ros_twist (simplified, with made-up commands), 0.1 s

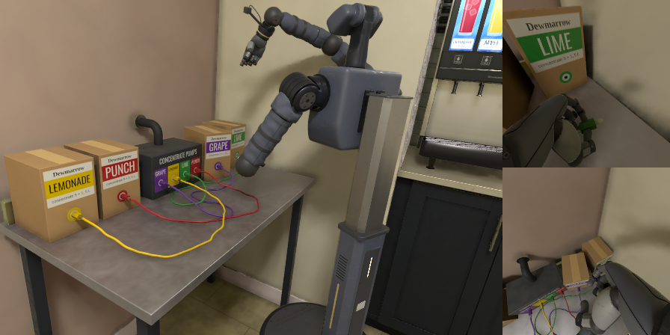R 455 228 543, -8 54 -84, 89 -34 -30, 16, tips 16 25 106, 17 68 108, 6 43 74, -10 40 66, -22 39 60. L 562 21 40, 8 -51 -86, -97 -22 4, 5, tips 18 -32 107, 19 -59 107, 7 -45 62, -10 -41 56, -22 -41 51. Base. Camera -729 903 523, 80 -52 -30, -52 -85 8

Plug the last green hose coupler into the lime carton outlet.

right_twist: {linear: {x: 0.000, y: 0.000, z: 0.000}, angular: {x: 0.00, y: 0.00, z: 0.00}}
right_gripper: {position: 0.015}
right_thumb: {thumb_x: 0.000, thumb_y: 0.000, thumb_z: 0.000}
right_index: {index_x: 0.000, index_y: 0.000, index_z: 0.000}
right_middle: {middle_x: 0.000, middle_y: 0.000, middle_z: 0.000}
right_ring: {ring_x: 0.000, ring_y: 0.000, ring_z: 0.000}
right_little: {little_x: 0.000, little_y: 0.000, little_z: 0.000}
left_twist: {linear: {x: 0.026, y: -0.002, z: 0.021}, angular: {x: -0.19, y: 0.05, z: 0.68}}
left_gripper: {position: 0.000}
left_thumb: {thumb_x: 0.000, thumb_y: 0.000, thumb_z: 0.000}
left_index: {index_x: -0.001, index_y: 0.007, index_z: -0.015}
left_middle: {middle_x: 0.000, middle_y: 0.000, middle_z: 0.000}
left_ring: {ring_x: 0.004, ring_y: -0.016, ring_z: -0.010}
left_little: {little_x: -0.006, little_y: -0.016, little_z: -0.001}
cmd_vel: {linear: {x: 0.000, y: 0.000}, angular: {z: 0.00}}
